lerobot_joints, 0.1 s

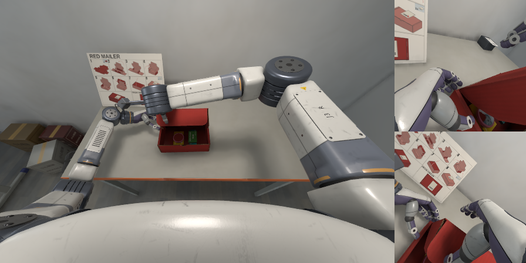R joints 89 1 -97 99 42 -87 96, 515 135 987, 15 2 -99, 98 10 15, 96, tips 14 -8 123, 21 106 124, 4 106 125, -13 106 122, -28 105 102. L joints 19 32 -12 81 92 -68 5, 547 188 860, -29 -82 -49, -96 27 11, 67, tips 16 -5 124, 21 -88 126, 4 -87 125, -12 -88 122, -27 -89 109. Torso joints 707. Base. Head 0 56. Camera 120 0 1406, 56 0 -83, 0 -100 0
{"right_j1.pos": 89.2, "right_j2.pos": 1.2, "right_j3.pos": -96.7, "right_j4.pos": 99.1, "right_j5.pos": 42.4, "right_j6.pos": -86.9, "right_j7.pos": 96.0, "right_grip.pos": 100, "right_thumb_x.pos": 14.3, "right_thumb_y.pos": -7.5, "right_thumb_z.pos": 122.9, "right_index_x.pos": 21.0, "right_index_y.pos": 105.8, "right_index_z.pos": 124.2, "right_middle_x.pos": 3.8, "right_middle_y.pos": 106.4, "right_middle_z.pos": 125.3, "right_ring_x.pos": -12.8, "right_ring_y.pos": 106.3, "right_ring_z.pos": 121.6, "right_little_x.pos": -27.9, "right_little_y.pos": 104.6, "right_little_z.pos": 102.0, "left_j1.pos": 19.5, "left_j2.pos": 32.2, "left_j3.pos": -12.1, "left_j4.pos": 81.3, "left_j5.pos": 91.7, "left_j6.pos": -68.3, "left_j7.pos": 5.5, "left_grip.pos": 70, "left_thumb_x.pos": 16.4, "left_thumb_y.pos": -5.5, "left_thumb_z.pos": 123.9, "left_index_x.pos": 21.2, "left_index_y.pos": -87.6, "left_index_z.pos": 125.6, "left_middle_x.pos": 3.9, "left_middle_y.pos": -87.3, "left_middle_z.pos": 125.0, "left_ring_x.pos": -12.4, "left_ring_y.pos": -87.9, "left_ring_z.pos": 122.1, "left_little_x.pos": -27.4, "left_little_y.pos": -89.5, "left_little_z.pos": 109.1, "t1.pos": 706.6, "forward.pos": 0.0, "left.pos": 0.0, "turn_left.pos": 0.0, "pan.pos": 0.0, "tilt.pos": 55.9}

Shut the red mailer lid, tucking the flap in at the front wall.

{"right_j1.pos": 85.8, "right_j2.pos": 0.6, "right_j3.pos": -98.2, "right_j4.pos": 99.6, "right_j5.pos": 41.8, "right_j6.pos": -87.1, "right_j7.pos": 97.5, "right_grip.pos": 100, "right_thumb_x.pos": 13.2, "right_thumb_y.pos": -6.5, "right_thumb_z.pos": 123.9, "right_index_x.pos": 20.9, "right_index_y.pos": 105.9, "right_index_z.pos": 124.1, "right_middle_x.pos": 3.8, "right_middle_y.pos": 106.5, "right_middle_z.pos": 125.1, "right_ring_x.pos": -12.8, "right_ring_y.pos": 106.4, "right_ring_z.pos": 121.5, "right_little_x.pos": -27.9, "right_little_y.pos": 104.8, "right_little_z.pos": 102.1, "left_j1.pos": 19.6, "left_j2.pos": 32.0, "left_j3.pos": -12.2, "left_j4.pos": 80.9, "left_j5.pos": 91.6, "left_j6.pos": -68.2, "left_j7.pos": 5.2, "left_grip.pos": 69, "left_thumb_x.pos": 15.1, "left_thumb_y.pos": -6.2, "left_thumb_z.pos": 123.9, "left_index_x.pos": 21.3, "left_index_y.pos": -87.5, "left_index_z.pos": 125.7, "left_middle_x.pos": 3.9, "left_middle_y.pos": -87.5, "left_middle_z.pos": 125.1, "left_ring_x.pos": -12.4, "left_ring_y.pos": -88.1, "left_ring_z.pos": 122.1, "left_little_x.pos": -27.7, "left_little_y.pos": -89.4, "left_little_z.pos": 108.6, "t1.pos": 706.3, "forward.pos": 0.0, "left.pos": 0.0, "turn_left.pos": 0.0, "pan.pos": -0.1, "tilt.pos": 55.9}
